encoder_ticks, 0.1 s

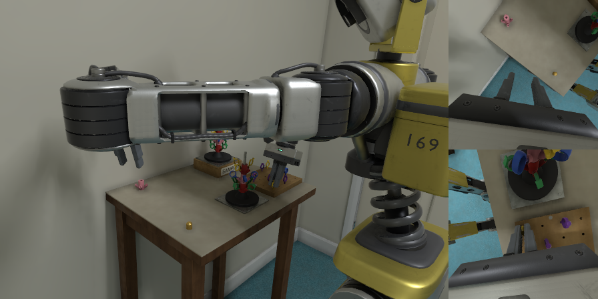R joints 89 50 -118 117 86 -47 -29, 356 -129 40, -2 34 -94, 100 6 0, 7. L joints 87 66 -87 96 -80 73 -33, 484 297 173, 16 -30 -94, -88 -48 0, 36. Torso joints 421. Base. Camera -187 648 454, 67 -67 -31, -70 -72 5
3066,2615,703,3381,3026,1516,1719,7,3034,2797,1062,3136,1132,2884,1668,36,421,0,0,2048

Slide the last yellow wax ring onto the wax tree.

3100,2633,724,3408,3059,1479,1719,7,3034,2797,1062,3136,1132,2884,1668,36,421,0,0,2048
